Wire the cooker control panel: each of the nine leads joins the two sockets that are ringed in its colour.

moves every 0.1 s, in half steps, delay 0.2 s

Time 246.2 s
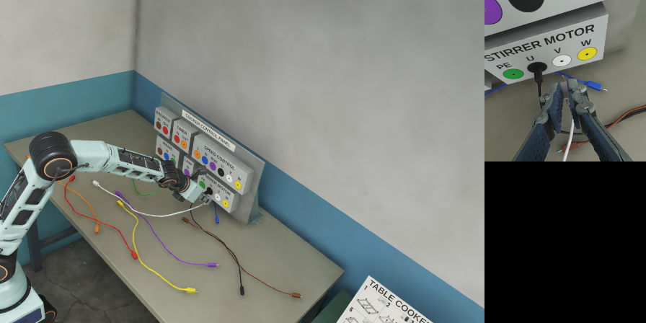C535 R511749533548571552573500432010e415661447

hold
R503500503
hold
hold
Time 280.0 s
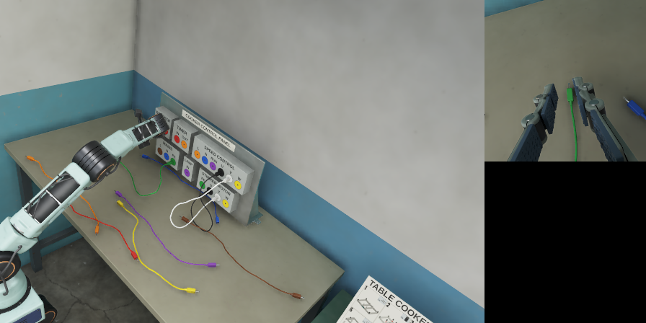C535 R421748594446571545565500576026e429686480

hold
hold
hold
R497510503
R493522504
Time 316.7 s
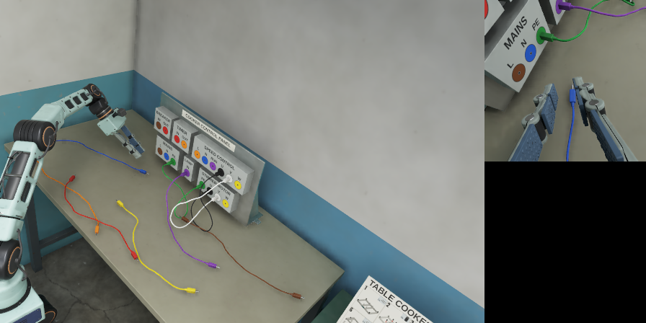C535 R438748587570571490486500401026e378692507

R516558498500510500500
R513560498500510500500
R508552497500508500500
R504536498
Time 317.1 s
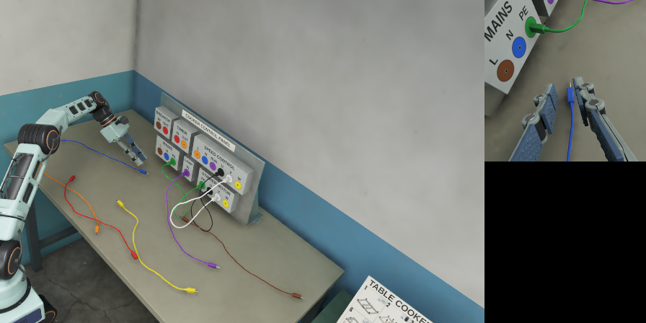C535 R441758586569571485480500402026e379696510

R503524500
R500514500
R500508500
R500506500e508500500
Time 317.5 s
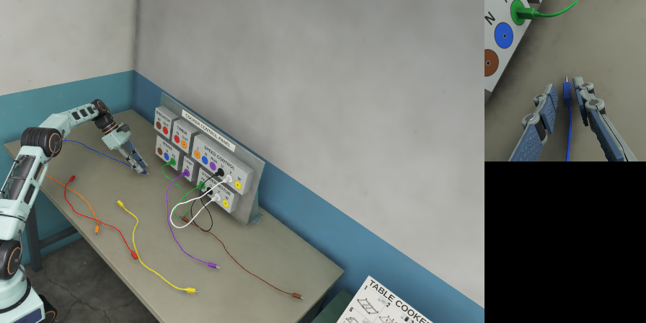C535 R442765586569571484477500403026e380701512

hold
hold
hold
hold
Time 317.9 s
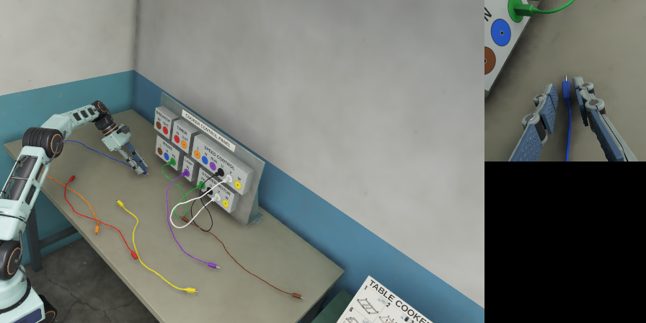C535 R442766586569571484477500403026e381701512

hold
R500500500500500500474
hold
hold
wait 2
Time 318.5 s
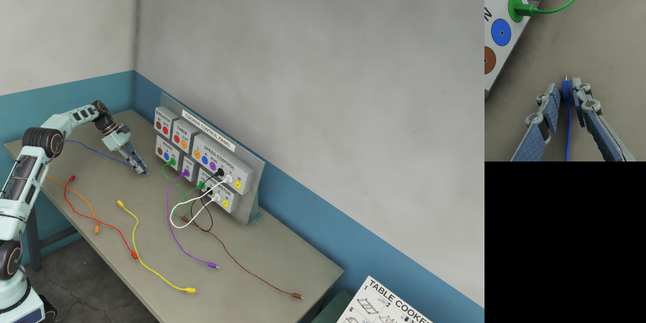C535 R442766586569571484477500403014e381701512

hold
hold
hold
R500494500
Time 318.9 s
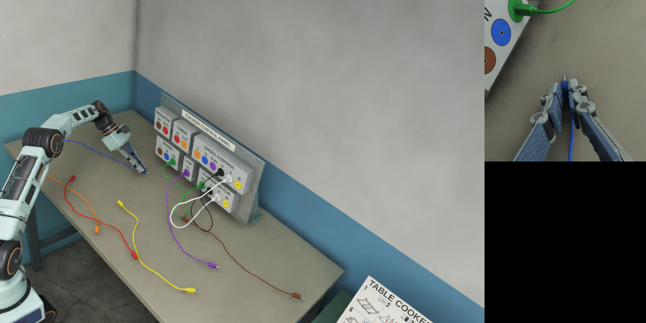C535 R442766586569571484477500403010e381701512

R500482500
R500462497500498500500
R504438490500494500500
R509424479500486500500
R515422464500474500500
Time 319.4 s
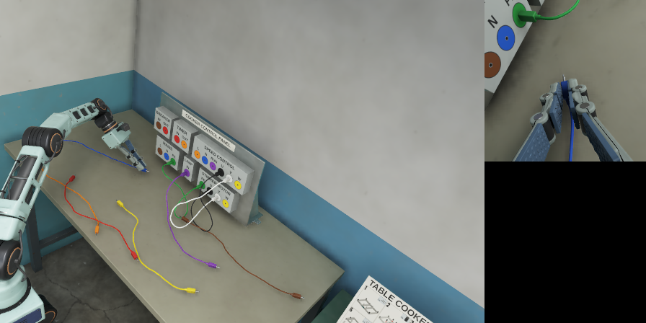C535 R442762586569571484478500402010e381699511

R519426451500468500500
R521434443500466503500
R527442437499464504500
R532444434499464504500
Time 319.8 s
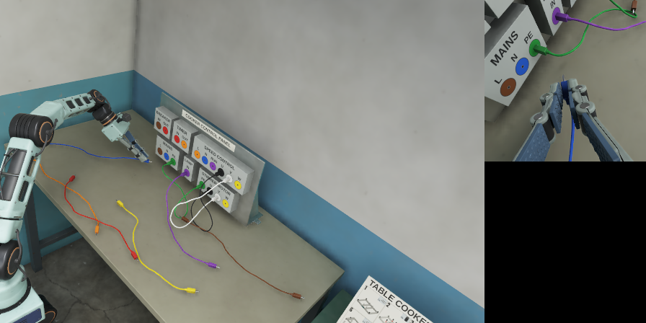C535 R445746578571570497495500400010e379679496

R538450437499466507500
R545456441496468510500
R554460443495468511500
R558466448496468513500
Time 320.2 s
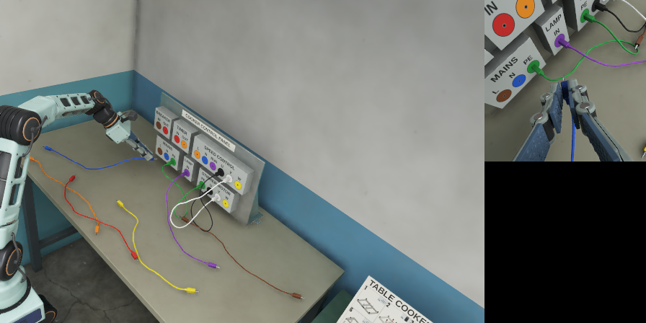C535 R452734565567573516522501403010e382661472

R564472450495466511500
R570474453493466510500
R571478460496466504500
R574482463501466496500
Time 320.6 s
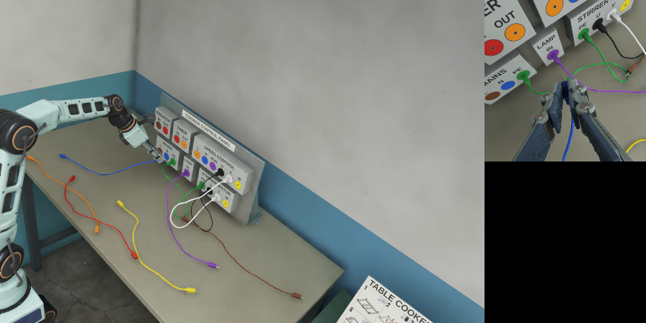C535 R465726553555579529546500411010e387656456

R571484474508468488500
R573488487512470487500
R571494501511480488500
R561498514508490488500
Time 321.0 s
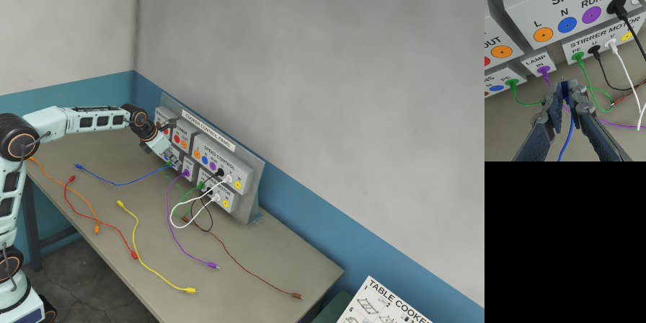C535 R480722546547577542567500425010e391655450

R546500521505496491500
R529502522
R516502515
R509500511
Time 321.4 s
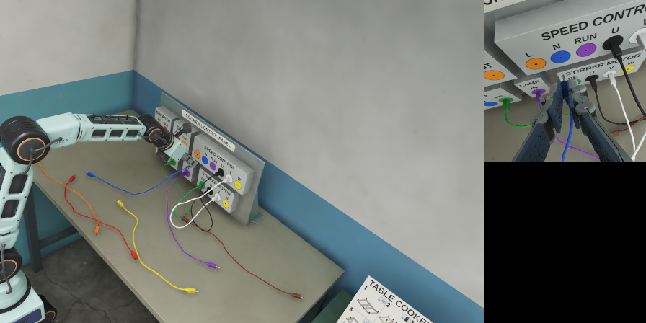C535 R494721548548571552574500432010e397656452

R506500506
R503502503
R501500501
hold
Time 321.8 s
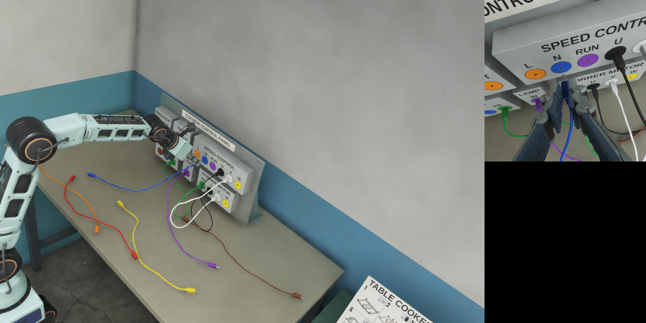C535 R496721550548571552574500432010e400658455

R500500500
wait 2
R503500506
R507500510
R510502512
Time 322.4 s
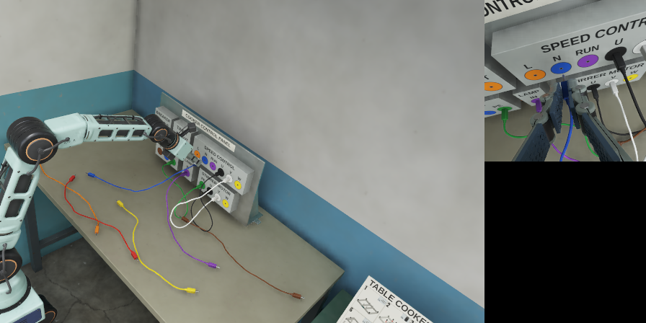C535 R496721551548571552574500432010e400658455

R512500511
R512500511
R509500508
R507500507
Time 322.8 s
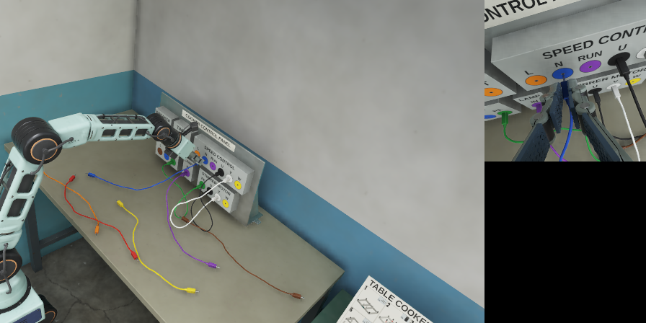C535 R498721553548571552574500432010e402659457

hold
hold
hold
R509500511
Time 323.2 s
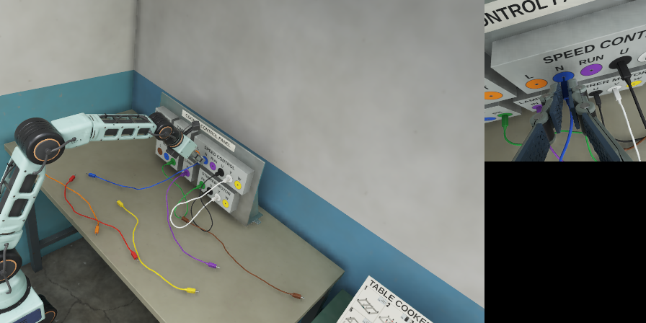C535 R499721554548571552574500433010e403660458

R516500518503500497500
R519502521504500496500
R522502523
R520502522
hold
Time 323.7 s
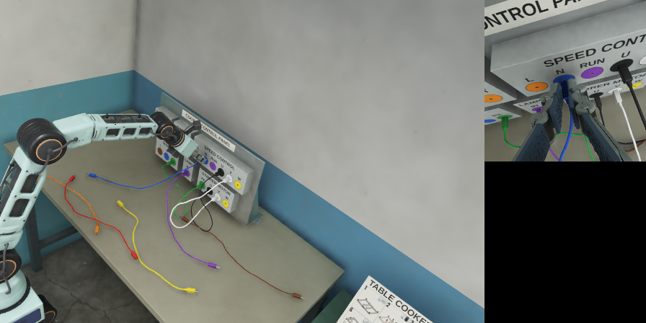C535 R500721555548571552574500432010e404660459

hold
hold
R509502511
R503502503503500497516
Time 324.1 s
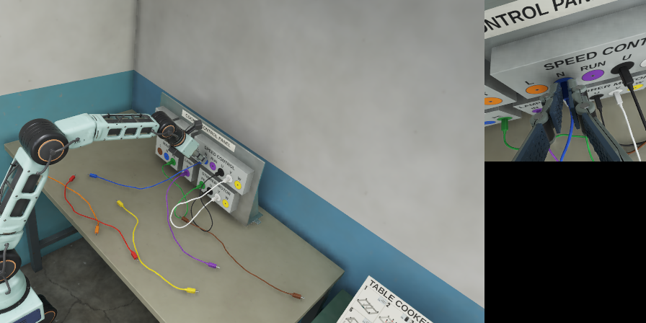C535 R501721556547571551574500432010e405661460

hold
R500502500
hold
hold
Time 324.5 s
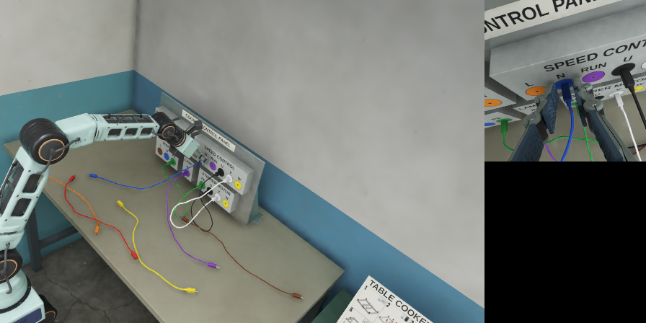C535 R501721556548571552574500432026e405661460

hold
R493492493
R484482482499500501500
R467468463496498504500
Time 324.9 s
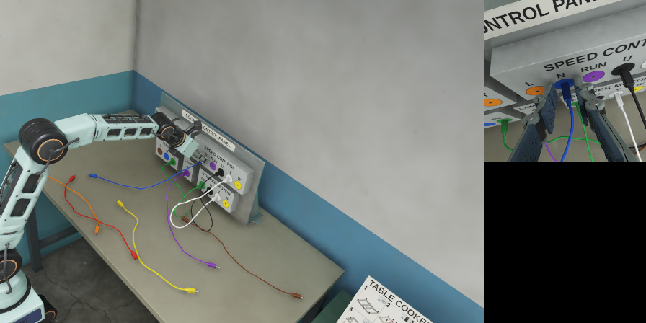C535 R501721556548570552574500432026e404660459

R452466449492494509500
R449478446488484510500
R453496450488472510500
R456510456494464506500
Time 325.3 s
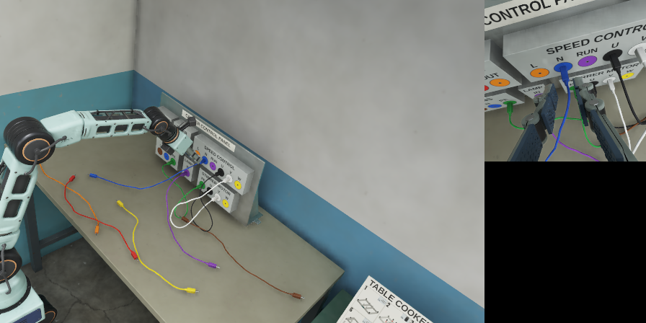C535 R493715547544574551576500435026e399657453

R455512463501462501500
R451516473506462497500
R450520483508462497500
R446520493508462497500
